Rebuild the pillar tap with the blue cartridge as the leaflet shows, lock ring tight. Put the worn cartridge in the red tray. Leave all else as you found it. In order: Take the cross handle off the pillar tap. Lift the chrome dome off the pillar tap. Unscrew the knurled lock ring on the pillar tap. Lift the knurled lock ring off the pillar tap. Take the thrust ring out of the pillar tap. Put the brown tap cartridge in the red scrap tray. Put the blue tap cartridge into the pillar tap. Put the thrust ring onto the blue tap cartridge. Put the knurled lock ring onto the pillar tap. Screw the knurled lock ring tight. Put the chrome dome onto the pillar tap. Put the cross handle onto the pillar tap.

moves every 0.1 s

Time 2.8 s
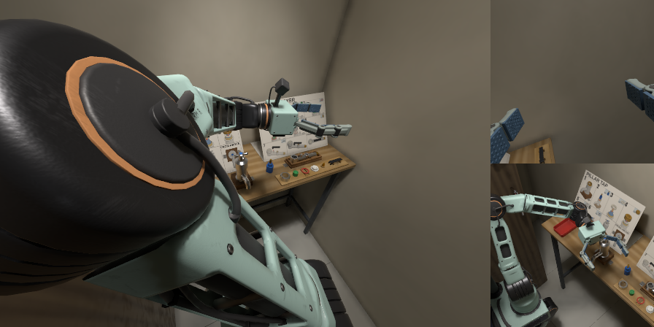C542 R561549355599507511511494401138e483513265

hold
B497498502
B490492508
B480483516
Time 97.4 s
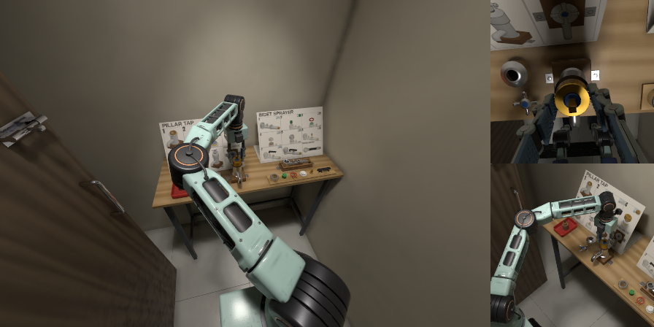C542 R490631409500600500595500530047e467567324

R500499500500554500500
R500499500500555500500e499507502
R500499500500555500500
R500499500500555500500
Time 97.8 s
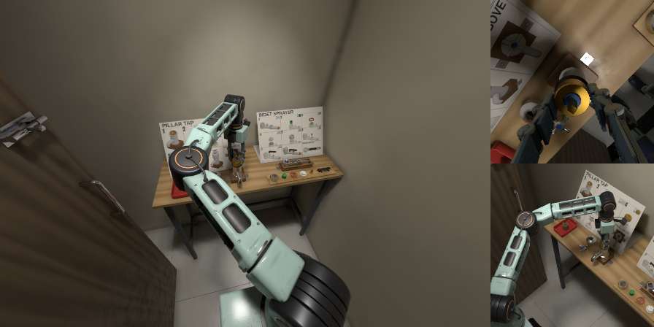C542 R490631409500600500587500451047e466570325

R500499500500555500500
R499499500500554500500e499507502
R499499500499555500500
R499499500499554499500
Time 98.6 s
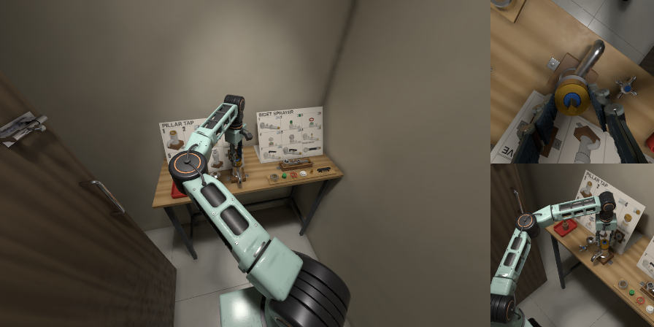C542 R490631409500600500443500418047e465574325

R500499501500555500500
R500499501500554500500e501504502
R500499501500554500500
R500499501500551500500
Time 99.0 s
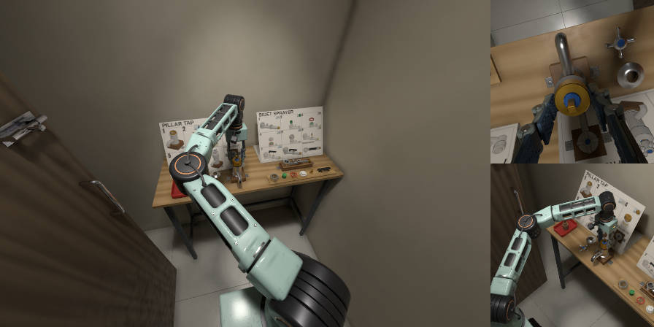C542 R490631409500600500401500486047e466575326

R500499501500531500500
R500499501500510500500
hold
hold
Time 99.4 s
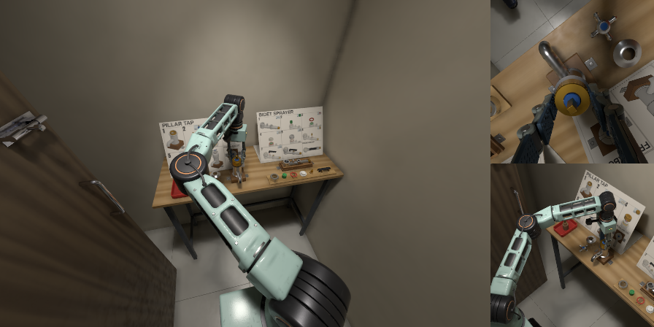C542 R490631409500600500401500514047e466575326

R500499501500500500513
hold
R500499500
hold
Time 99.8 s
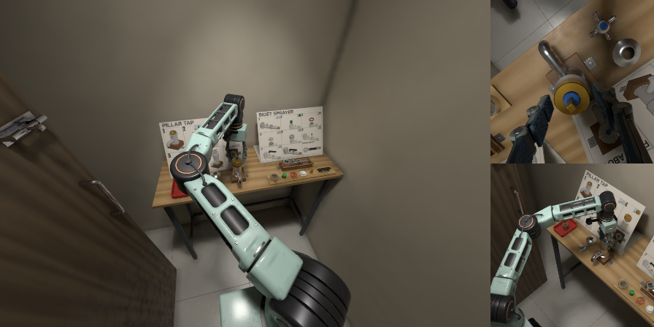C542 R490631410500600500401500515060e466575326

R500500500500496500500
R500500500500477500500e499502499
R500500500500456501500
R500500500500448501500
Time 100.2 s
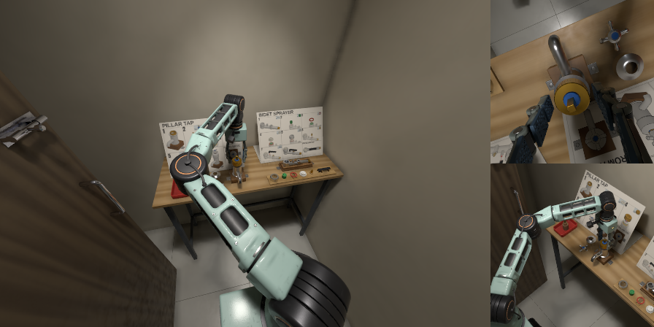C542 R490631409500600500402500480060e466575326

R500500500501446500500e499498499
R500500500501445500500
R500501500500445500500
R500500500500446500500e500498499
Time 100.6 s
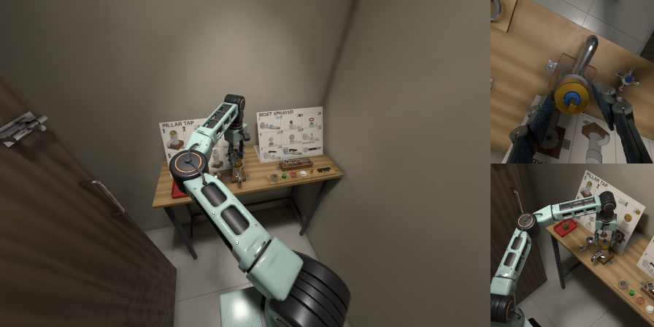C542 R490631410500600500448500415060e466573326

R500500500500445500500
R500500500500445500500
R500500500501446500500
R500500500501446500500e499498499
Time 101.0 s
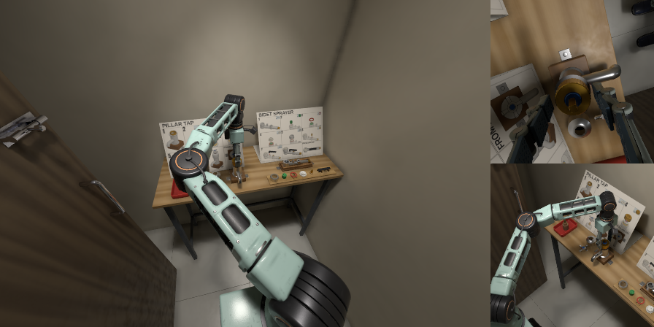C542 R490631409500600500527500404060e466571325

R500500500500445500500
R500500500500446500500
R500499500500445500500
R500499499500446500500e500497499
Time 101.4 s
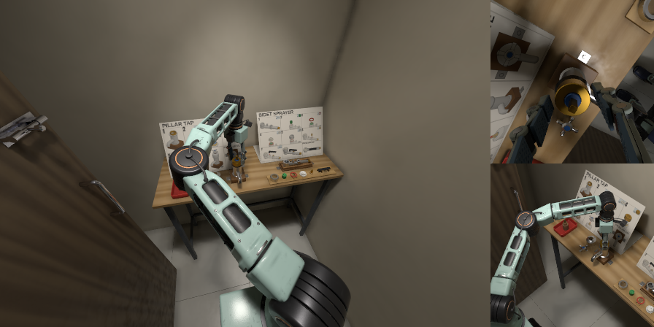C541 R490631410500600500590500456060e466569325

R500500500500446500500
R500501500500447500500
R500500500500446501500
R500500500500446501500e501495498
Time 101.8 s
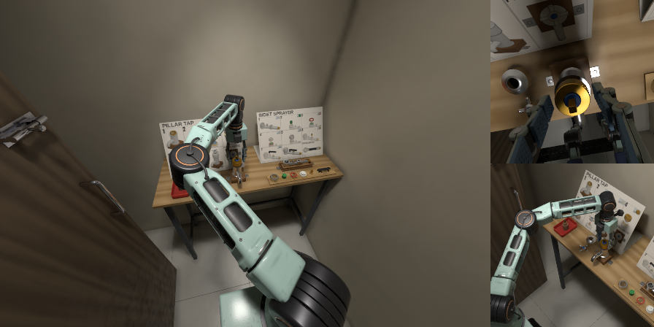C542 R490631409500600500593500536060e467567325

R500500500501446500500
R499500500501445500500
R499499500500445500500e502494499
R501500500500447500500
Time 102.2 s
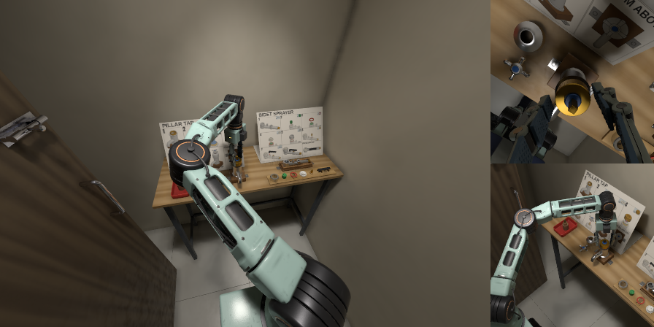C541 R490631410500600500536500593060e467564324

R500500500500446500500
R500499500500446500500e502493499
R500500500500446500500
R501501500500446500500
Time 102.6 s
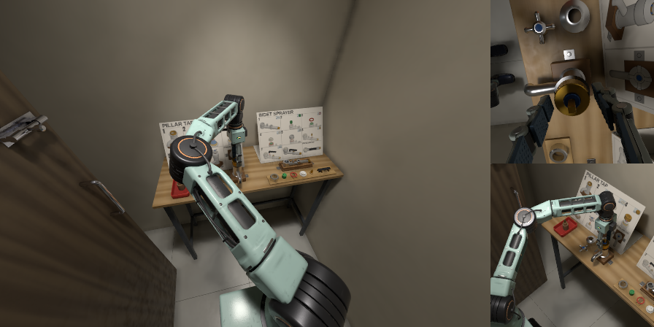C542 R490631409500600500456500590060e469561324

R500500500500450501460e504493500
R500499500500469500460
R500500500500489500460
R500500500500499500460
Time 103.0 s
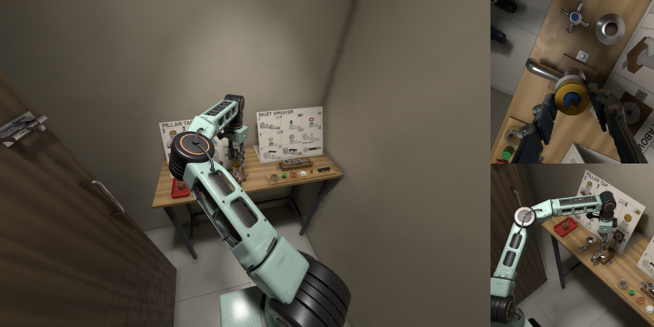C542 R490631409500600500419500558047e470559324

R499500500500504500490
R499500500500523500490
R499500500500544500490
R499500500500553500500e495511501
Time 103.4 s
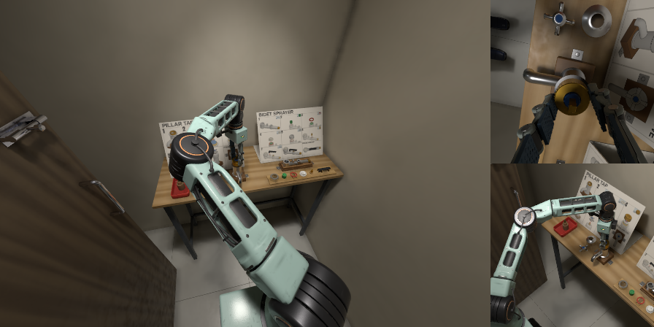C542 R490631409500600500444500583047e469560324

R499500500500554500500
R499500501500554500500
R499500501500554500500
R499500501499554500500
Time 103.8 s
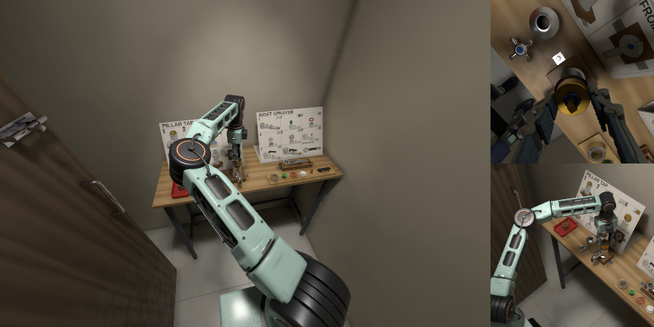C541 R490631409500600501523500597047e467564324

R499500501499554500500e498510501
R499500501499555500500
R499500501499553500500
R500500501500555500500
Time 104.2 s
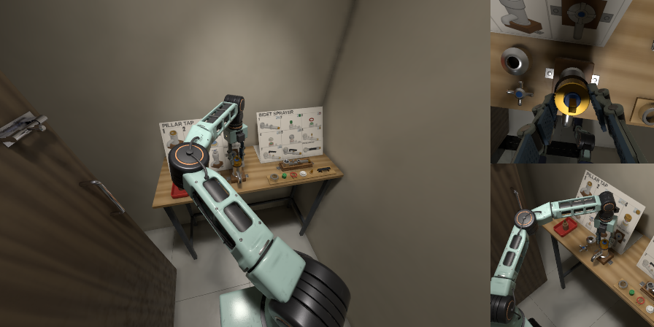C541 R490631409500600500586500550047e467567324

R500499501500555500500e499507502
R500499501500555500500
R500499501500554500500
R500499501500556500500
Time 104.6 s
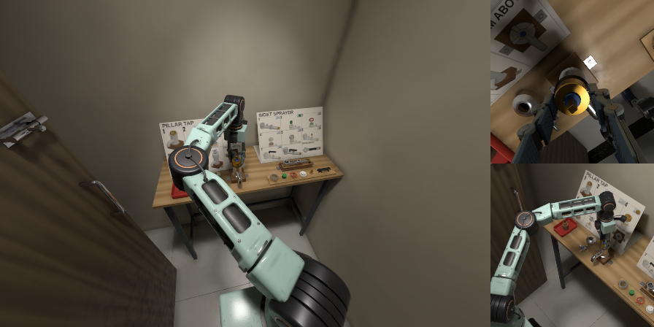C542 R490632409500600500595500469047e466569325

R500499501500554500500e500507502
R500499501500554500500
R500499501500555500500
R500499501499555500500
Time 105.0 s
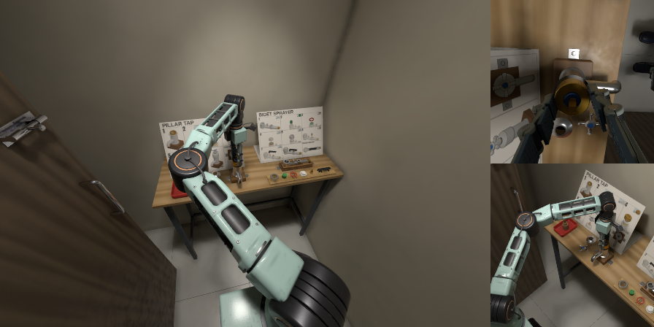C542 R490631409500600500542500409047e466571325

R500499501499555500500e501505502
R500499501499554500500
R500499501499554499500
R500499501499554500500e501505502
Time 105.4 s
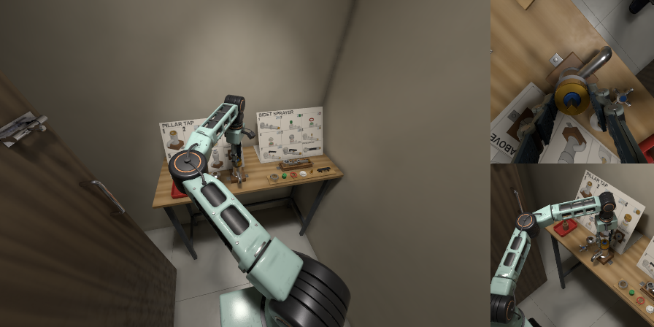C541 R490632409500600500462500407047e465573325

R500499501499555500500
R500499501499554500500
R500499501500554500500
R500499501500556500500e500504500
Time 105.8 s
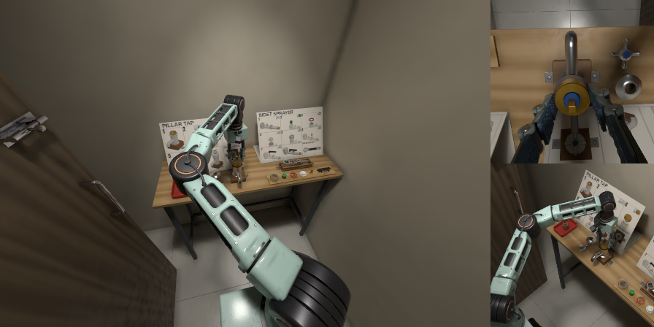C542 R490632409500600500406500465047e465575326

R500499501500552500500
R500499501500532500500
R500499500500510500500
hold
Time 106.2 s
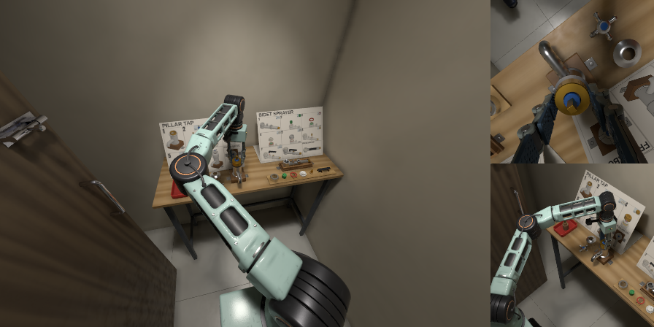C542 R490632409500600500401500514047e465576326

hold
R500499501500500500513
hold
R500499500
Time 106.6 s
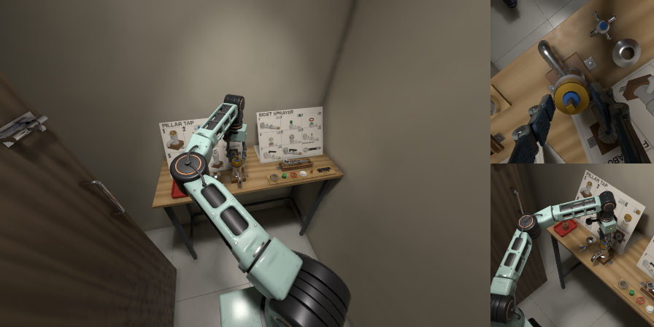C542 R490631410500600500401500514060e466575326

hold
R500500500500488500500
R500500500500466500500
R500500500500450500500e500499500
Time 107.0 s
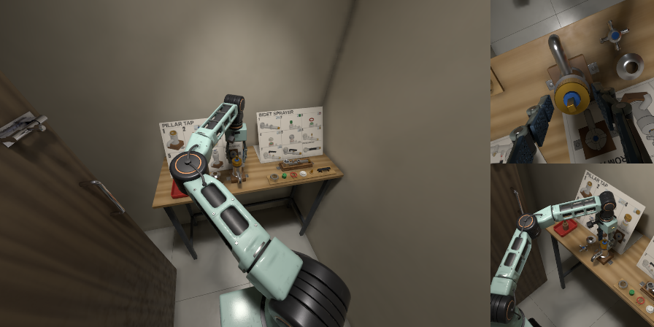C542 R490631410500600500402500480060e466575326

R500500500500446501500
R500500500500446501500
R500500500500447500500e500499499
R500500500501446500500
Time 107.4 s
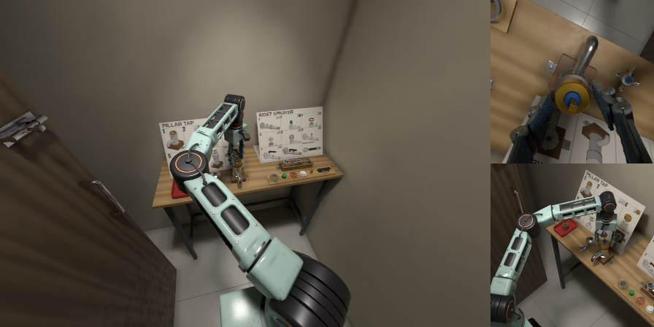C541 R490631410500600500448500414060e466574326

R500500500501445500500
R500500500500446500500e500497499
R499500500500446500500
R500500500500446500500
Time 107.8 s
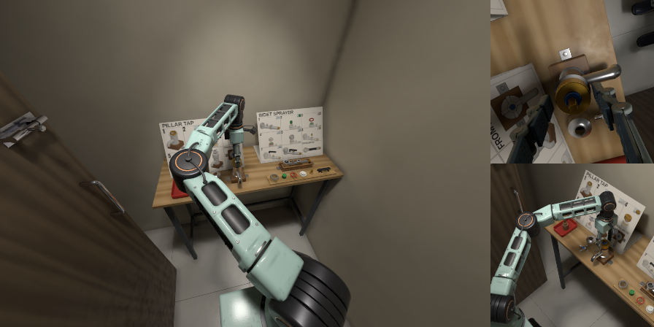C542 R490632410500600500528500404060e466572325

R500499499500445500500e500497499
R500500500501446500500
R500501501501446500500
R500500500500445500500e501496500
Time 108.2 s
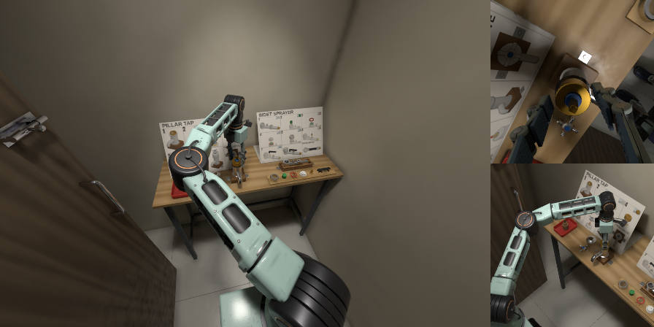C541 R490631410500600500590500456060e466570325

R500499500500446500500
R500500500500445500500
R500500500500446500500e501495499
R500500500500446500500
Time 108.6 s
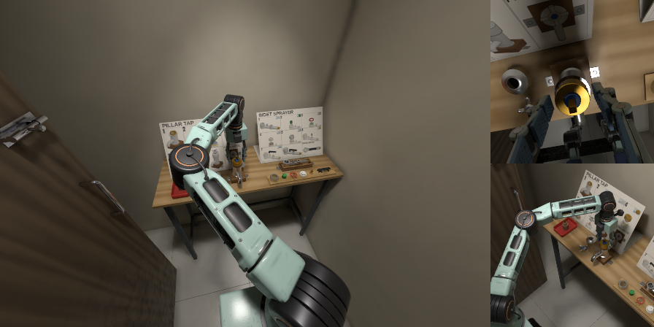C542 R490631410500600500593500536060e467568325

R500500500500447501500
R500500500500445501500e502495500
R500500500501446500500
R500500500501447500500
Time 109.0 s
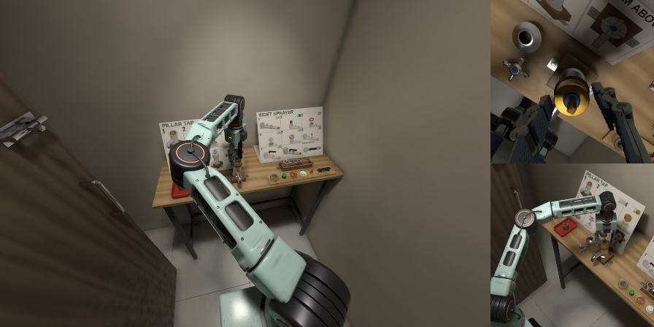C542 R490631409500600500536500593060e467565324

R500499499500445500500
R500500500500446500500e502495500
R500500500500445500500
R500500500500446500500
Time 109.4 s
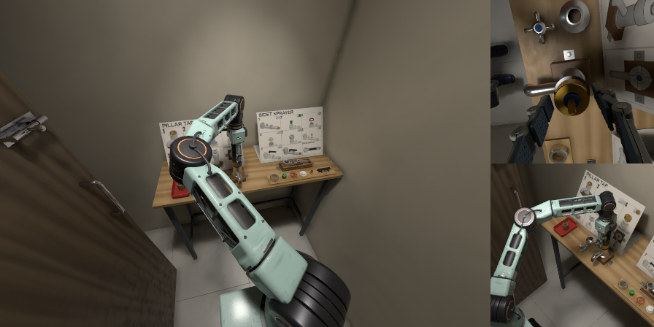C542 R490631409500600500456500590060e468562324

R500500500500446500500
R500500500500457500460e502495500
R500500500500480500460
R500500500500495500460
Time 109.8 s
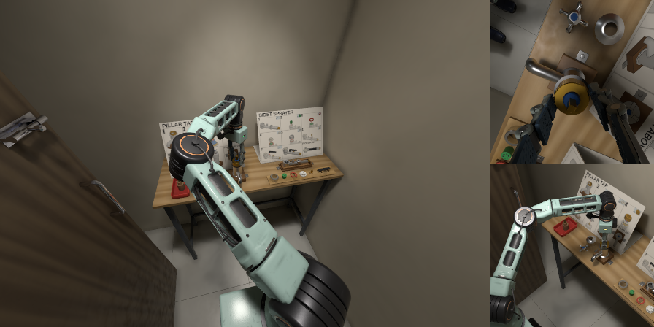C542 R490632409500600500419500558047e469560324

R500500500500500500460
R499500500500512500490
R499500500500534500490
R499500500500549500490
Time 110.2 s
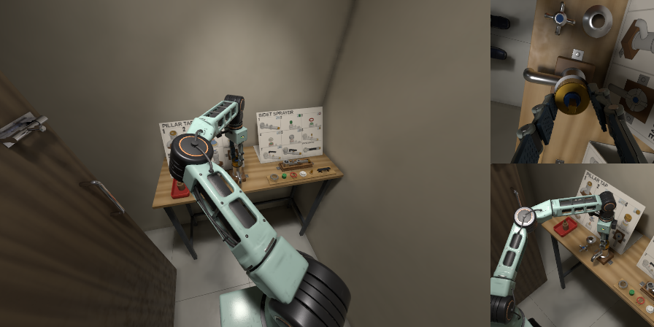C542 R490632409500600500443500582047e469560324

R500500500500554500500e497510502
R500500501500554500500
R500500501500554500500
R499500501500554500500
